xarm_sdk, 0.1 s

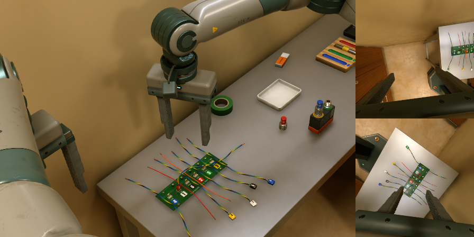R 585 120 149, 0 0 -100, 90 44 -1, 70. L 558 463 257, 0 0 -100, 0 -100 0, 128. Camera 39 591 869, 57 -47 -68, -69 -71 -9
right.set_servo_cartesian([584.7, 120.3, 149.4, -179.6, 0.1, 115.8])
right.set_gripper_position(464)
left.set_servo_cartesian([558.5, 462.6, 256.8, 179.9, 0.0, 0.0])
left.set_gripper_position(850)

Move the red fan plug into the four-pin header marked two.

right.set_servo_cartesian([583.4, 151.5, 109.4, -180.0, -0.1, 103.3])
left.set_servo_cartesian([558.4, 462.3, 256.8, 180.0, 0.0, 0.0])
